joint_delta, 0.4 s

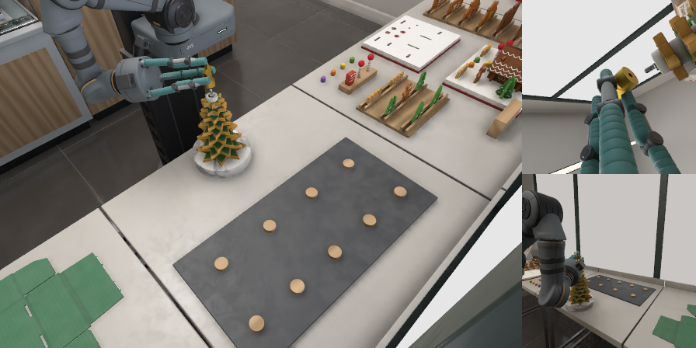R joints 32 50 51 132 17 128 -139, 466 -184 274, 79 56 23, 20 11 -97, 30. Torso joints 728. Base. Camera 1045 -551 725, -48 43 -77, 70 72 -3

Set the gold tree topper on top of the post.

R499505506509504496503489
